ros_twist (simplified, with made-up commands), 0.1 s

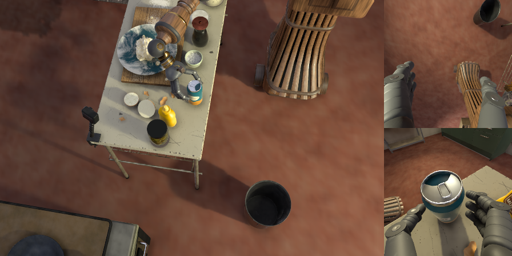R 548 -536 803, 43 68 -60, 85 -53 0, 81, tips 0 -55 145, 23 43 146, 0 43 146, -23 43 146. L 435 370 1085, 0 0 -100, 0 -100 0, 126, tips 0 76 145, 23 -74 147, 0 -74 147, -23 -74 147. Camera 1324 -372 2317, -37 -8 -93, -16 99 -2

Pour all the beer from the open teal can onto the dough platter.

right_twist: {linear: {x: 0.016, y: 0.035, z: -0.005}, angular: {x: 0.00, y: 0.00, z: 0.00}}
right_gripper: {position: 0.062}
right_thumb: {thumb_x: 0.000, thumb_y: 0.030, thumb_z: -0.010}
right_index: {index_x: 0.000, index_y: -0.038, index_z: -0.001}
right_middle: {middle_x: 0.000, middle_y: -0.038, middle_z: -0.001}
right_ring: {ring_x: 0.000, ring_y: -0.039, ring_z: -0.001}
left_twist: {linear: {x: 0.006, y: -0.001, z: 0.005}, angular: {x: 0.00, y: 0.00, z: 0.00}}
left_gripper: {position: 0.126}
left_thumb: {thumb_x: 0.000, thumb_y: 0.000, thumb_z: 0.000}
left_index: {index_x: 0.000, index_y: 0.000, index_z: 0.000}
left_middle: {middle_x: 0.000, middle_y: 0.000, middle_z: 0.000}
left_ring: {ring_x: 0.000, ring_y: 0.000, ring_z: 0.000}
